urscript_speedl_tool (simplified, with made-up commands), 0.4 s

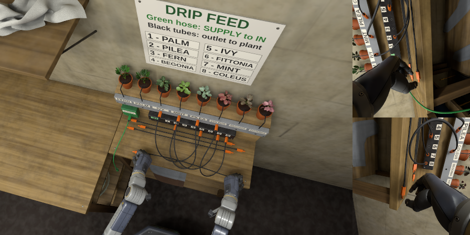R 306 1171 151, 74 62 26, -32 -2 95, 11, tips 15 28 124, 15 65 126, 6 44 75, -10 40 66, -21 39 59. L -182 1171 273, -53 61 59, -73 2 -68, 11, tips 15 -28 125, 15 -65 125, 6 -44 75, -10 -41 66, -21 -39 60. Base. Camera 1985, 1 93 38, 100 -1 0

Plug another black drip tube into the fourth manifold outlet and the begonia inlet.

right: speedl(in_tool([-0.002, -0.019, 0.008, 0.56, -0.01, 0.46]), a=5)
right: rq_move(225)
right: set_thumb([0.000, 0.000, 0.000])
right: set_index([0.000, 0.000, 0.000])
right: set_middle([0.000, 0.000, 0.000])
right: set_ring([0.000, 0.000, 0.000])
right: set_little([0.000, 0.000, 0.000])
left: speedl(in_tool([-0.010, 0.027, 0.014, -0.56, -0.01, -0.47]), a=5)
left: rq_move(225)
left: set_thumb([0.000, 0.000, 0.000])
left: set_index([0.000, 0.000, 0.000])
left: set_middle([0.000, 0.000, 0.000])
left: set_ring([0.000, 0.000, 0.000])
left: set_little([0.000, 0.000, 0.000])
set_base([0.000, 0.000, 0.000])
